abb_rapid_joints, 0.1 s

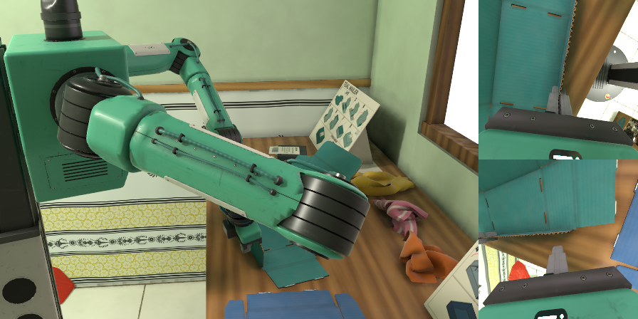R joints 72 52 -113 132 -138 54 -84, 389 -139 63, 20 32 -93, 0 -95 -32, 0. L joints 88 31 -125 114 76 -42 -8, 442 72 47, -4 -28 -96, -100 7 2, 2. Torso joints 690. Base. Camera 16 -983 674, 36 85 -38, 92 -40 -1
T_ROB_R: MoveAbsJ [72.3,51.6,-112.8,132.1,-137.9,53.7,-83.5], vmax, fine, tool0;
T_ROB_R: g_MoveTo 0.0;
T_ROB_L: MoveAbsJ [88.0,31.1,-124.7,113.8,76.0,-42.4,-7.8], vmax, fine, tool0;
T_ROB_L: g_MoveTo 2.5;
Set_torso [689.7];
Set_base [0.0,0.0,0.0];

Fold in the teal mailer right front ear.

T_ROB_R: MoveAbsJ [71.9,51.5,-112.8,127.3,-137.6,49.9,-86.6], vmax, fine, tool0;
T_ROB_L: MoveAbsJ [87.4,30.9,-124.9,113.3,75.6,-42.2,-7.7], vmax, fine, tool0;
T_ROB_L: g_MoveTo 0.4;
